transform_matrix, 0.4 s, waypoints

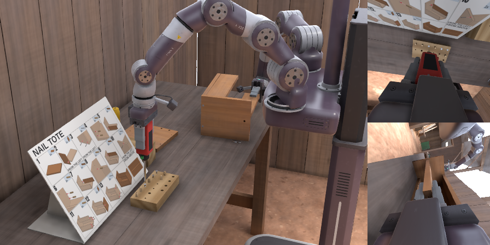R 271 -297 845, -5 100 0, 0 0 100, 20. L 441 431 954, 2 1 -100, -1 -100 -1, 46. Base. Camera -168 1684 1663, 32 -85 -42, -93 -36 0
right matrix: -0.999 -0.001 -0.053 0.271 -0.053 0.002 0.999 -0.297 -0.001 1.000 -0.002 0.845; gripper: 0.020
left matrix: 1.000 -0.014 0.022 0.441 -0.014 -1.000 0.006 0.431 0.021 -0.006 -1.000 0.954; gripper: 0.046
base: 0.000 0.000 0.000

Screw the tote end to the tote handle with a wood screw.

right matrix: -0.998 -0.001 -0.062 0.271 -0.062 0.005 0.998 -0.295 -0.001 1.000 -0.005 0.845; gripper: 0.000
left matrix: 1.000 -0.014 0.022 0.442 -0.014 -1.000 0.006 0.431 0.022 -0.007 -1.000 0.944; gripper: 0.036
